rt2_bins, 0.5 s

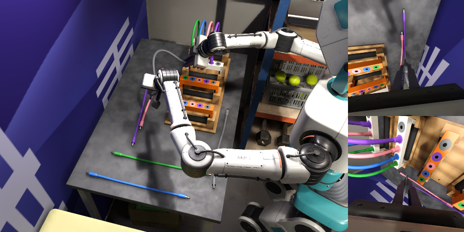R 688 -66 184, 61 -13 -78, -46 75 -48, 13. L 683 172 196, 54 -27 -80, 76 58 31, 12. Base. Camera 67 830 1120, 39 -51 -77, -79 -61 0

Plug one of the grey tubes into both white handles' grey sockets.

0 128 128 128 129 128 126 255 128 128 128 128 128 128 255 33 137 90
